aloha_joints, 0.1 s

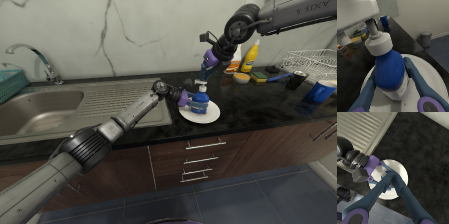R joints -33 145 34 104 -66 44 34, 564 -234 185, 48 12 -87, 24 -97 0, 0. L joints 63 -13 -54 45 -79 54 -65, 558 -246 61, -6 -94 -34, -100 6 0, 50. Torso joints 154. Camera 123 -14 402, 75 -13 -65, -17 -99 0
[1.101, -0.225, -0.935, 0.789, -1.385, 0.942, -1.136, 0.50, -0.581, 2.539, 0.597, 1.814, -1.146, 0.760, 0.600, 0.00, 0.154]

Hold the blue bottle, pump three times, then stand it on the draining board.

[1.103, -0.228, -0.934, 0.780, -1.384, 0.944, -1.142, 0.39, -0.641, 2.508, 0.630, 1.831, -1.240, 0.756, 0.659, 0.00, 0.154]
